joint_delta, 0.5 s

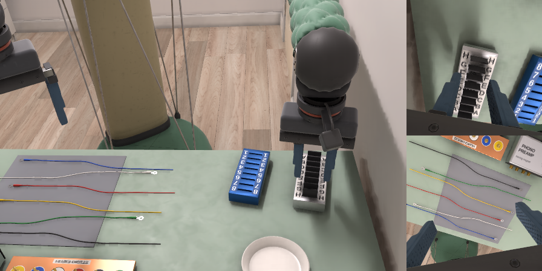R joints 69 58 -71 97 -101 92 -143, 800 -415 196, 0 0 -100, 0 -100 0, 110. L joints 61 6 -55 52 48 -93 -8, 986 -12 52, 0 0 -100, -70 -72 0, 37. Torso joints 754. Camera 1377 -391 550, -72 33 -61, 47 88 -7

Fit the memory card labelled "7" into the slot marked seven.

L494497498489495513495500
